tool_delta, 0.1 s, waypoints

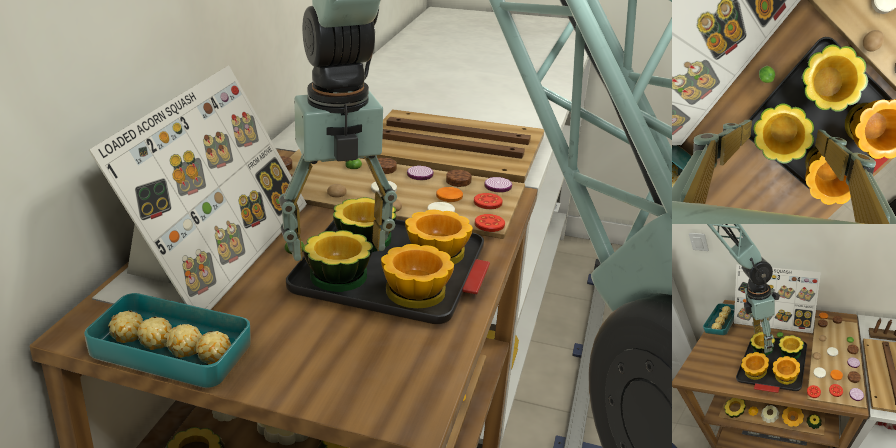R 1 642 1124, 0 100 0, 97 0 23, 124. Base. Camera 713, 0 48 88, 100 0 0

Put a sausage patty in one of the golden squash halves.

R501500489500500500500 B500500500
